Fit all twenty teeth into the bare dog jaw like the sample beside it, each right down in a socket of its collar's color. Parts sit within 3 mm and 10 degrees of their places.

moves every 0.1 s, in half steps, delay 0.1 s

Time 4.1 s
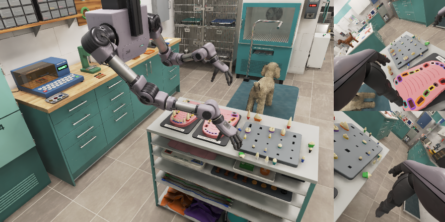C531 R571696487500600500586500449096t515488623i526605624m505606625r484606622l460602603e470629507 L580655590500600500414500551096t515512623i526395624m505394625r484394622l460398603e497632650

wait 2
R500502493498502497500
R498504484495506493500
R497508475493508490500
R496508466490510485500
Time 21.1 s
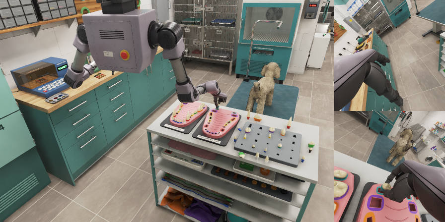C531 R584712613500600502575498566006t514532624i522560625m505545563r488543555l472540551e520644531 L397655667500600500463500407096t515512623i526395624m505394625r484394622l460398603e350632576

hold
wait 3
R498504501503500500500
R497508500
R497514500503500500500t505517494
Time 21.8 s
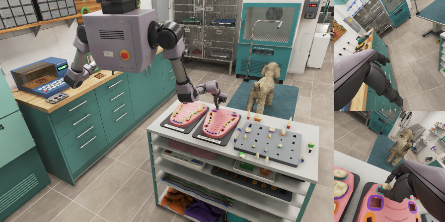C531 R584712613500600503575498566006t514532624i522560625m505545563r488543555l472540551e520644531 L397655667500600500463500407096t515512623i526395624m505394625r484394622l460398603e350632576

R498516501
R500514500
R500514500
R500514500
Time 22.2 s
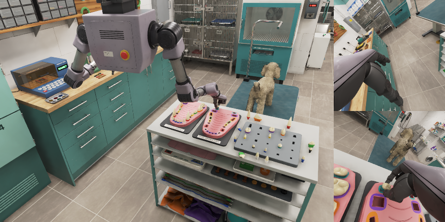C531 R583715613500600504575497566006t515532624i522561625m505545563r488543555l472540551e520644531 L397655667500600500463500407096t515512623i526395624m505394625r484394622l460398603e350632576

R500510500
hold
R499502498
hold
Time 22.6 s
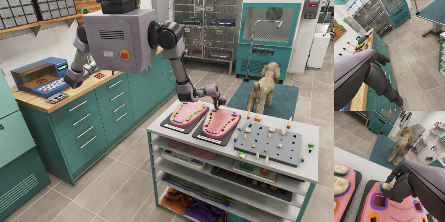C531 R583717613500600504575497566006t515532624i522560625m505545563r488543555l472540551e520643532 L397655667500600500463500407096t515512623i526395624m505394625r484394622l460398603e350632576

hold
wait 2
Rt503513496i499487495
R500502500t501504499i500496499
Rt500499500i500501500
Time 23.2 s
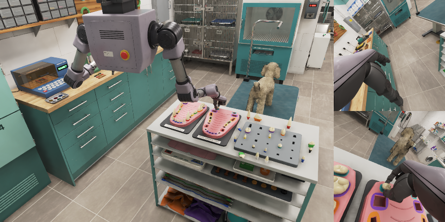C531 R583717612500600504575497566006t515532624i522561625m505545563r488543555l472540551e520643532 L397655667500600500463500407096t515512623i526395624m505394625r484394622l460398603e350632576

hold
Rt500499500
Ri500501500
Rt500497500i500503500
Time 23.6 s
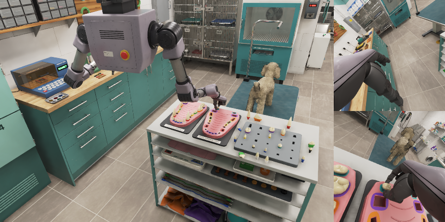C531 R583717612500600504575497566008t515530624i522563626m505545563r488543555l472540551e520643532 L397655667500600500463500407096t515512623i526395624m505394625r484394622l460398603e350632576

Rt501492500i501507500m500499503r500499503l500499502
R500500500t501489500i501507500m500498507r500497506l501498505
R500496500t500490500m500498507r500497507l501498506
R500484500m500500507r500499506l500499505
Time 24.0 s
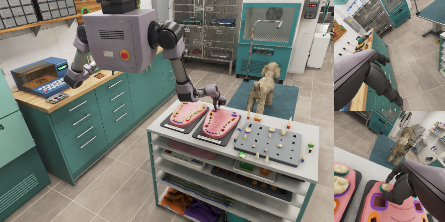C531 R583717612500600504575497566017t516524624i522569626m505544566r488541558l473539553e520643532 L397655667500600500463500407096t515512623i526395624m505394625r484394622l460398603e350632576

R503472493t499501501m500500505r500500505l500500504
R508468470500508500500
R514470444500518500500t500503500
R521484412500526500500
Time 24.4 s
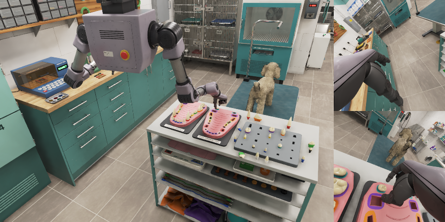C531 R584712610500600504576497564021t515521625i523571626m505543573r489540565l473538559e520644528 L397655667500600500463500407096t515512623i526395624m505394625r484394622l460398603e350632576

R526496391498532501500m500500501
R527500380498536501500
R529500379498538501500
R529500379498538501500
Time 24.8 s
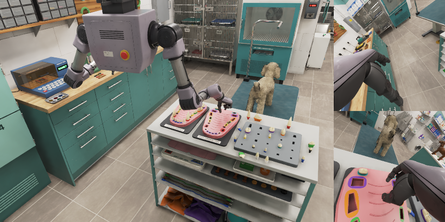C531 R589710588501600503589498545020t515522624i523571626m505543574r489540566l473538559e522644509 L397655667500600500463500407096t515512623i526395624m505394625r484394622l460398603e350632576

R529500379499536498500
R529500379499536498500
R529502381498536501500
R529502379498538501500
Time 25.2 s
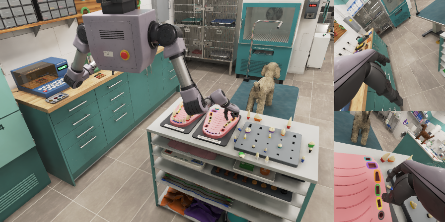C531 R595710561502600503598498519020t515522624i523571626m505543574r489540566l473538559e527638490 L397655667500600500463500407096t515512623i526395624m505394625r484394622l460398603e350632576

R527500380498538501500
R527500380498536501500
R529500381498536501500
R529500379498538501500
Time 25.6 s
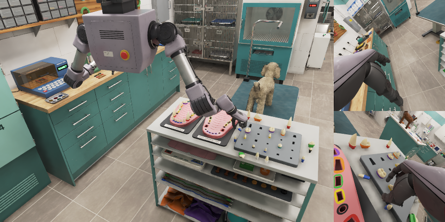C531 R602710535501600501600499491020t515522624i523571626m505543574r489540566l473538559e534628474 L397655667500600500463500407096t515512623i526395624m505394625r484394622l460398603e350632576

R529500379498538501500
R529500381498536501500
R529500379498536501500
R527500385498534501500
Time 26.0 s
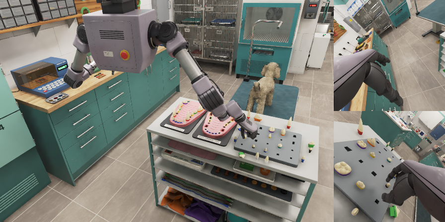C531 R608710508501600501593500464020t515522624i523571626m505543574r489540566l473538559e541615464 L397655667500600500463500407096t515512623i526395624m505394625r484394622l460398603e350632576

R524502399498530501500
R515508435500520500500
R507512465500512500500
R502510489
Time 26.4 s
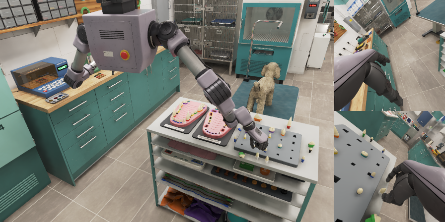C531 R613711487500600500583500445020t515522624i523571626m505543574r489540566l473538559e545608461 L397655667500600500463500407096t515512623i526395624m505394625r484394622l460398603e350632576

hold
hold
hold
hold
R500494500500506500500t500501500i500499500
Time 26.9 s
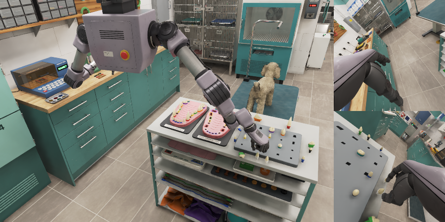C531 R613712486500600500582500443020t515522624i523571626m505543574r489540566l473538559e545609461 L397655667500600500463500407096t515512623i526395624m505394625r484394622l460398603e350632576

R500486500500516500500
R498488501500532500500
R498496501498544501500
R497502502498546501500
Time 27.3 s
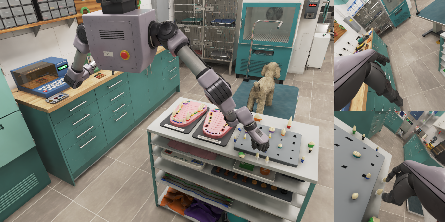C531 R613710486500600500574500433018t515523624i523570626m505543574r489540566l473538559e547608462 L397655667500600500463500407096t515512623i526395624m505394625r484394622l460398603e350632576

R498502501498544501500
R499506498500530500500
R500512500500516500500
R500512500
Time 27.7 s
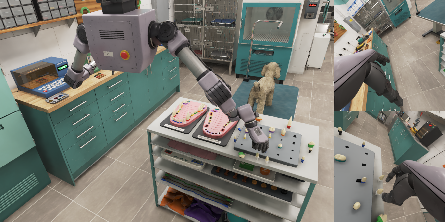C531 R613711486500600500551500414018t515523624i523570626m505543574r489540566l473538559e548612467 L397655667500600500463500407096t515512623i526395624m505394625r484394622l460398603e350632576

hold
hold
hold
hold
R499512498500492500500i500498500
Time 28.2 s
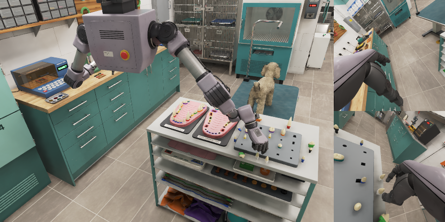C531 R613712486500600500549500413018t515523624i523570626m505543574r489540566l473538559e547615469 L397655667500600500463500407096t515512623i526395624m505394625r484394622l460398603e350632576

R498528497500486500500t500504500i500495500
R496538498500488500500i500495500
R500538500500492500500t500504500i500495500
R500530500t500504500i500495500
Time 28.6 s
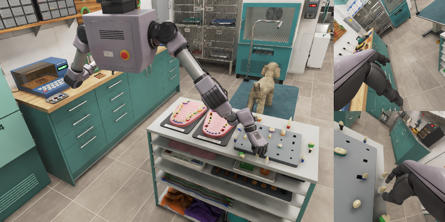C531 R612717486500600500555500417013t515526624i522566626m505543574r489540566l473538559e544619471 L397655667500600500463500407096t515512623i526395624m505394625r484394622l460398603e350632576

R500518500502498499500i500495500
R500508500t500503500i500494500
Rt500504500i500494500
Ri500494500
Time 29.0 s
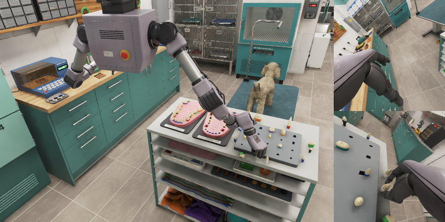C531 R613722486500600500557500418007t515529624i522560626m505543574r489540566l473538559e542623474 L397655667500600500463500407096t515512623i526395624m505394625r484394622l460398603e350632576

R500498500t500503499i499495498m500500499
R500486500t501510497i499489495m500500497r500500498l500500498
R498470501500498500500t502517494i499484492r500500497
R489450513499486498500m500500497r500500497l500500497
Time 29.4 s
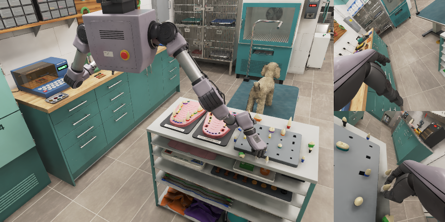C531 R612721486500600500557500418005t514530624i521557626m505543573r489540565l473538559e542622473 L397655667500600500463500407096t515512623i526395624m505394625r484394622l460398603e350632576

R475440527500472500500t503517495i499484494m500500497r500500497
R460456543498456501500i499484493m500500497r500500497l500500498
R449478556500442500500m500500497r500500497l500500498
R441496562500438500500m500500497r500501497l500500498
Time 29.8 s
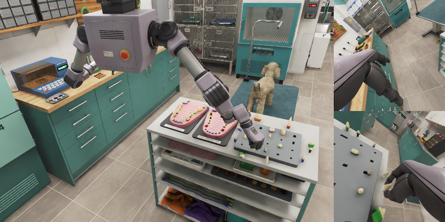C531 R608710491501600499572499431003t513532624i521556625m505543569r489540561l473538556e544611462 L397655667500600500463500407096t515512623i526395624m505394625r484394622l460398603e350632576

R442500561500436500500
R443500565502434499500t505517495m500500497r500501497l500501498
R445500561503436500500
R444502562503436500500
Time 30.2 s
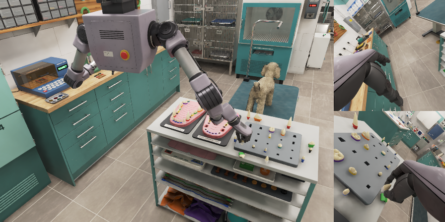C531 R595709505501600499596499471003t513531624i521556625m505543566r488541558l473538554e535611457 L397655667500600500463500407096t515512623i526395624m505394625r484394622l460398603e350632576

R445502561502438499500m500501498r500501499l500501498
R444502562502436499500
R444500562501436502500
R444500559501436502500
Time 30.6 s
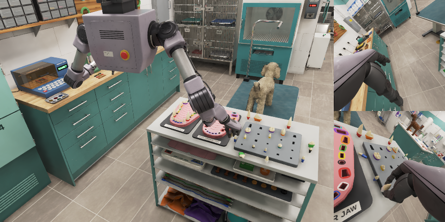C531 R583709518502600500598498519004t514531624i521556625m505544563r488542556l472540551e528613454 L397655667500600500463500407096t515512623i526395624m505394625r484394622l460398603e350632576

R444500562503436500500
R447502557503440500500
R452502556502442499500
R459500549500450500500
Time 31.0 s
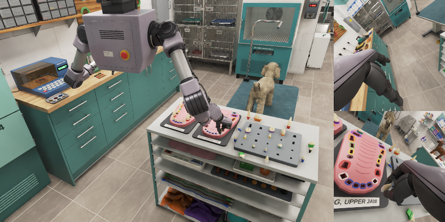C531 R571709531501600501579498561004t514531624i521556625m505544563r488542556l472540551e523616454 L397655667500600500463500407096t515512623i526395624m505394625r484394622l460398603e350632576

R463500541501460502500
R465500537501462502500
R468500535501462502500
R469498536500462500500
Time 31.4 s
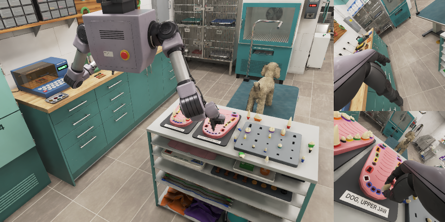C531 R562709540501600502555498584004t514531624i521556625m505544563r488542556l472540551e519620457 L397655667500600500463500407096t515512623i526395624m505394625r484394622l460398603e350632576

R468500535500464500500
R468500535500464500500
R472500532500466500500
R481508521500476500500
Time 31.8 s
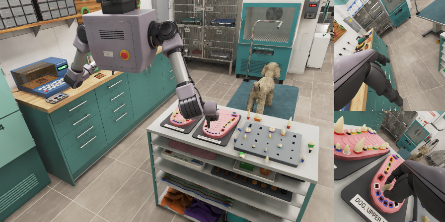C531 R555709548500600503530498595004t514531624i521556625m505544563r488542556l472540551e518623460 L397655667500600500463500407096t515512623i526395624m505394625r484394622l460398603e350632576

R491514511501488502500
R497510502t506517495m500501500r500501500l500501500
R501502502500498500500
R500500500
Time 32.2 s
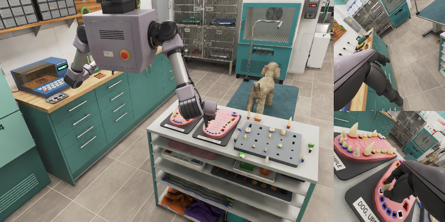C531 R553711552499600503518497598004t514531624i521556625m505545563r488543556l472540551e518625462 L397655667500600500463500407096t515512623i526395624m505394625r484394622l460398603e350632576

hold
hold
hold
hold
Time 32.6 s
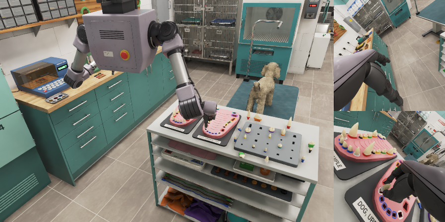C531 R552711552499600503518497598005t516531624i521557625m505545563r488543556l472541551e518625462 L397655667500600500463500407096t515512623i526395624m505394625r484394622l460398603e350632576

R503504500498498501500
R506508501496496501500t503517494
R504514502
R501518502
R500518500
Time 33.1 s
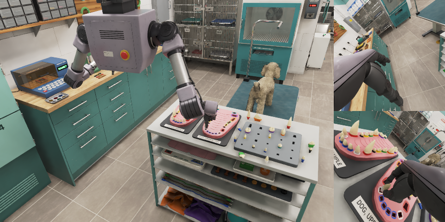C531 R553713552499600501516499599004t516531624i521557625m505545563r488543556l472541551e519626464 L397655667500600500463500407096t515512623i526395624m505394625r484394622l460398603e350632576

R500516500
R500514500
R500512500
hold
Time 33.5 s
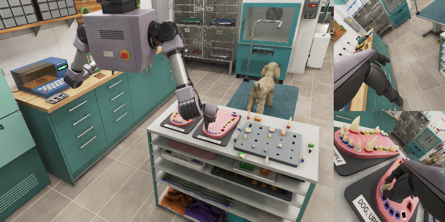C531 R553717552499600501516499599004t516531624i521557625m505545563r488543556l472541551e518628466 L397655667500600500463500407096t515512623i526395624m505394625r484394622l460398603e350632576

hold
hold
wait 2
Rt501509498i499492497
R500502500t500501500i500499500
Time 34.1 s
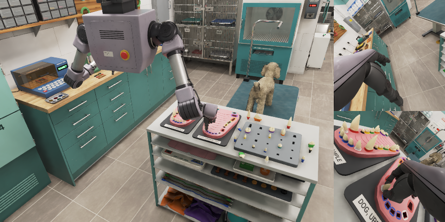C531 R553717552499600501516499599004t516531624i521557625m505545563r488543556l472541551e518628466 L397655667500600500463500407096t515512623i526395624m505394625r484394622l460398603e350632576

Rt500499500i500501500
hold
Rt501499500i500501500
Ri500501500
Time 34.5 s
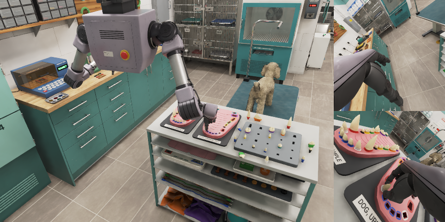C531 R553717552499600501516499599007t515530624i521558626m505545563r488543556l472541551e518628466 L397655667500600500463500407096t515512623i526395624m505394625r484394622l460398603e350632576

Rt501495500i501505500m500500501
R499502498t500491500i501511500m500499505r500498504l500498504
Rt500490500i501512499m500500506r500499505l500499504
R499496498t499492500i501510499m500500506r500499505l500499504
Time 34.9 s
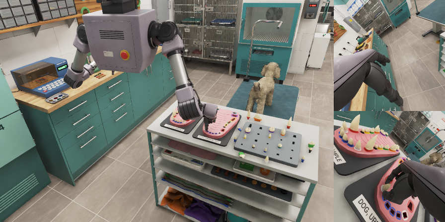C531 R553717552499600501516499599013t516526624i522563625m505545565r488543557l472540552e518628466 L397655667500600500463500407096t515512623i526395624m505394625r484394622l460398603e350632576

R500484500i500503500m500500505r500499505l500499504
R502472499t500501501i500498501m500499504r500499505l500499504
R505466497500504500500t500504501m500499503r500499504l500499503
R509466491500508500500t500505500m500499502r500499502
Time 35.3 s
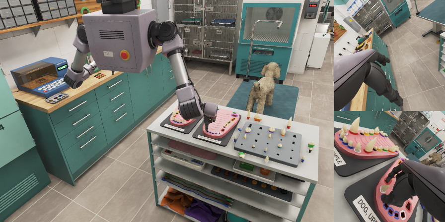C531 R553714552499600501516499599023t515519624i523571625m505544572r489541564l473538558e519627464 L397655667500600500463500407096t515512623i526395624m505394625r484394622l460398603e350632576

R523480484500520500500t500504500i500499500
R535494473500530500500
R543500467500536500500
R543500464500538500500
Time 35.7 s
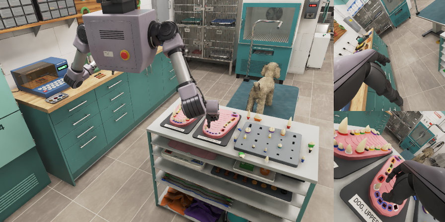C531 R558710548499600501530500595017t515524624i522569626m505543574r489540566l473538559e522622460 L397655667500600500463500407096t515512623i526395624m505394625r484394622l460398603e350632576

R544500466500540500500
R544502466499540498500
R546500465499542498500
R549500462500544500500
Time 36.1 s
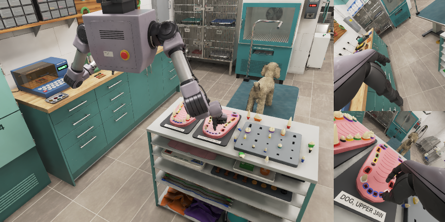C531 R568710540499600501556500583016t515525625i522569626m505543574r489540566l473538559e524619458 L397655667500600500463500407096t515512623i526395624m505394625r484394622l460398603e350632576

R555500456500548500500
R561502452498554501500
R566502451498558501500
R571500447500562500500
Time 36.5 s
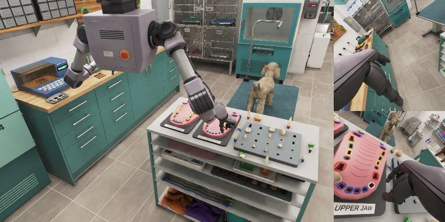C531 R580710531499600500582501557016t515525625i522569626m505543574r489540566l473538559e530615457 L397655667500600500463500407096t515512623i526395624m505394625r484394622l460398603e350632576

R571498445500562500500
R573500443497564500500
R571500447498562501500
R569500446498562501500
